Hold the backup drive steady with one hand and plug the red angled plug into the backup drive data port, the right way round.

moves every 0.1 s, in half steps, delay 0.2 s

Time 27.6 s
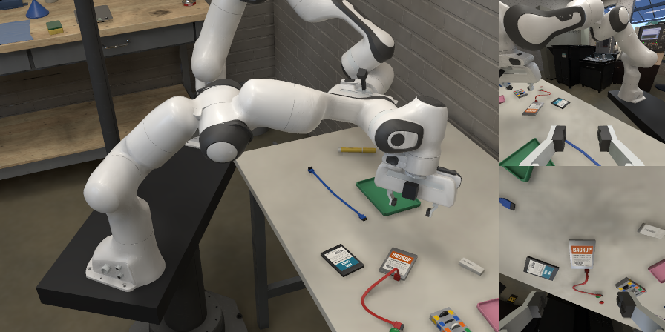C534 R592743551491599486586501448080e478674553 L565722639451501413413499549036e504652731

done
